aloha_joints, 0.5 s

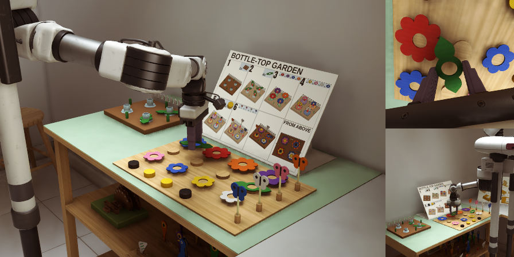R joints 84 84 -105 109 -102 78 -79, 640 -222 60, 0 -2 -100, -96 -29 0, 42. Torso joints 683. Base. Camera -361 -993 601, 73 57 -37, 61 -79 0
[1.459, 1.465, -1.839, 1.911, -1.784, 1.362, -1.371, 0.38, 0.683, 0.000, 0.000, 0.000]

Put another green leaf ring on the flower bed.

[1.164, 1.423, -1.790, 1.931, -1.805, 1.419, -1.147, 0.30, 0.684, 0.000, 0.000, 0.000]
